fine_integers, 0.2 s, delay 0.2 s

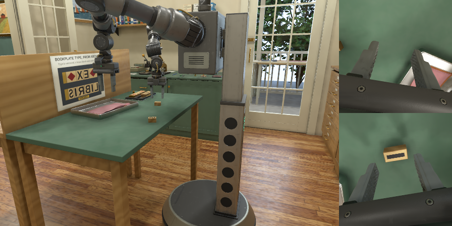R 360 -107 60, 0 0 -100, -98 -21 -1, 55. L 430 320 182, 0 0 -100, 100 1 0, 51. Base. Camera -217 1265 384, 33 -90 -28, -94 -34 -1
36045,-10740,6006,-24348,19768,-31,5528,43027,32022,18210,22128,22282,59,5067,0,0,0

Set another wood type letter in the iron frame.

36084,-10725,5663,-24299,19906,-102,5528,43048,31954,18224,22130,22283,60,5067,-6,0,0
